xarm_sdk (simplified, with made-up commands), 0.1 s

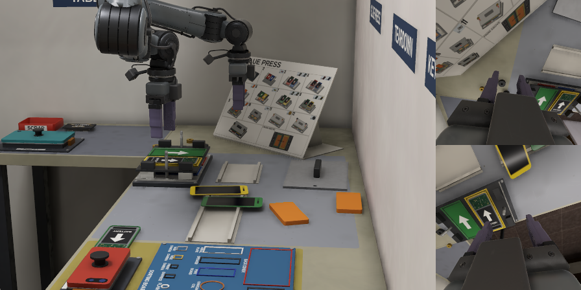R 37 -62 146, 0 0 -100, -18 -98 0, 75. L 193 283 143, 0 0 -100, -1 -100 0, 42. Base. Camera 380 -1779 556, -12 96 -25, 99 12 -1
right.set_servo_cartesian([36.8, -61.6, 146.1, 180.0, 0.1, -10.6])
right.set_gripper_position(676)
left.set_servo_cartesian([193.3, 283.1, 143.0, 179.8, 0.1, -0.5])
left.set_gripper_position(376)
base.move(0.0, 0.0, 0.0)

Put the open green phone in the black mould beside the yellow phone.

right.set_servo_cartesian([33.4, -113.5, 137.1, 180.0, 0.1, -23.1])
right.set_gripper_position(703)
left.set_servo_cartesian([192.7, 283.1, 143.0, 179.8, 0.1, -0.5])
base.move(-0.1, -0.1, 0.0)
